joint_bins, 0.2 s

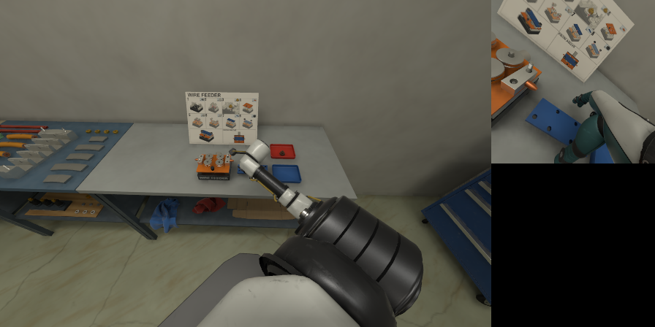R joints 2 33 101 5 -77 51, 439 -468 56, 0 0 -100, 71 -70 0, 96, tips 15 -12 123, 24 106 124, 6 106 125, -10 41 65, -22 39 59. Torso joints 432. Base. Head -43 47. Camera 50 -59 675, 50 -46 -73, -68 -74 0

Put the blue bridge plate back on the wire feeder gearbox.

128 126 125 126 131 127 198 128 138 129 128 119 129 128 120 128 128 128 128 128 128 128 128 128 128 128 128 128
